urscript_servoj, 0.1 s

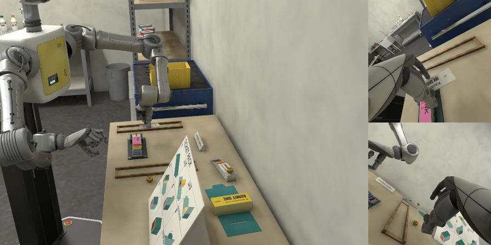R joints 40 58 -120 128 -75 -92 115, 382 -165 136, 76 18 -63, 58 26 77, 28, tips 15 20 122, 17 81 124, 7 47 80, -11 44 71. L joints 74 40 -96 94 -90 99 17, 453 188 84, 0 2 -100, 60 -80 -2, 19, tips 16 -26 123, 18 -74 124, 7 -48 68, -11 -47 60. Torso joints 844. Base. Camera 1030 -1451 856, -21 89 -40, 98 22 -2
servoj([0.6905, 1.0128, -2.0957, 2.2307, -1.3070, -1.6110, 2.0059]) # right
rq_move(187) # right
set_thumb([0.015, 0.020, 0.122]) # right
set_index([0.017, 0.081, 0.124]) # right
set_middle([0.007, 0.047, 0.080]) # right
set_ring([-0.011, 0.044, 0.071]) # right
servoj([1.2869, 0.6989, -1.6700, 1.6440, -1.5676, 1.7361, 0.3002]) # left
rq_move(208) # left
set_thumb([0.016, -0.026, 0.123]) # left
set_index([0.018, -0.074, 0.124]) # left
set_middle([0.007, -0.048, 0.068]) # left
set_ring([-0.011, -0.047, 0.060]) # left
set_torso([0.844])
set_base([0.000, 0.000, 0.0000])

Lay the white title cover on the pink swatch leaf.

set_thumb([0.014, 0.020, 0.122]) # right
set_ring([-0.011, 0.044, 0.070]) # right
servoj([1.2308, 0.7004, -1.6103, 1.5954, -1.4380, 1.7038, 0.5383]) # left
rq_move(244) # left
set_thumb([0.017, -0.038, 0.120]) # left
set_index([0.020, -0.063, 0.120]) # left
set_middle([0.007, -0.049, 0.069]) # left
set_base([0.000, 0.000, 0.0001])
